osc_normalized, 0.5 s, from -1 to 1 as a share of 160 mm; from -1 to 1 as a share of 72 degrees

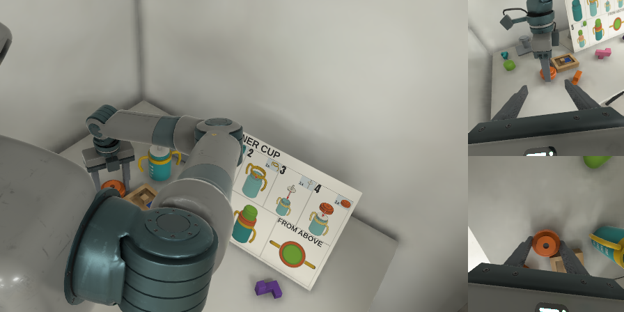R 555 101 30, 0 1 -100, 68 -74 -1, 70. L 462 194 107, 63 -53 -57, -64 -77 0, 98. Base. Camera -168 -324 986, 72 9 -69, 23 -97 12

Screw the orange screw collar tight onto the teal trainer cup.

[0.001, 0.002, 0.162, -0.006, 0.000, 0.000, 0.07, 0.000, 0.000, 0.000, 0.000, 0.000, 0.000, -0.53, 0.000, 0.000, 0.000]
